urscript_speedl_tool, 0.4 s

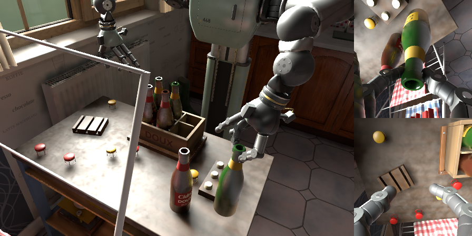R -236 432 969, 4 100 -2, 88 -5 -47, 45, tips 0 -32 145, 23 103 129, 0 31 146, -23 102 129. L 174 423 474, -30 95 -4, 26 4 -97, 19, tips 0 20 144, 23 -83 143, 0 -17 146, -23 -85 143. Base. Camera 702, 3 57 82, 100 -5 0

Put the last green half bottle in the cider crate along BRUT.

speedl(in_tool([0.000, 0.000, 0.000, 0.00, 0.00, 0.00]), a=5) # right
rq_move(162) # right
set_thumb([0.000, 0.000, 0.000]) # right
set_index([0.000, 0.000, 0.000]) # right
set_middle([0.000, 0.000, 0.000]) # right
set_ring([0.000, 0.000, 0.000]) # right
speedl(in_tool([-0.018, -0.176, -0.064, 0.00, 0.00, 0.00]), a=5) # left
rq_move(246) # left
set_thumb([0.000, 0.000, 0.000]) # left
set_index([0.000, 0.000, 0.000]) # left
set_middle([0.000, 0.000, 0.000]) # left
set_ring([0.000, 0.000, -0.001]) # left
set_base([0.000, 0.000, 0.000])
